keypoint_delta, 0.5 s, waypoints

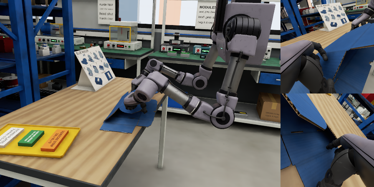R 2 486 1476, -1 100 0, -91 -1 -41, 73, tips 14 -13 123, 26 105 125, 5 44 74, -11 40 67, -27 38 59. L 5 425 1081, 19 87 45, 74 17 -66, 30, tips 15 -16 109, 24 -77 109, 5 -43 75, -11 -40 66, -27 -38 59. Base. Camera 498, 1 30 95, 100 -4 0

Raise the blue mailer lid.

R503513499489498494516500506t501507502i500503499m500500501r500500501l500500500 L501503501494498503510503489t501493499i500507499m500500494r500500495l500500497
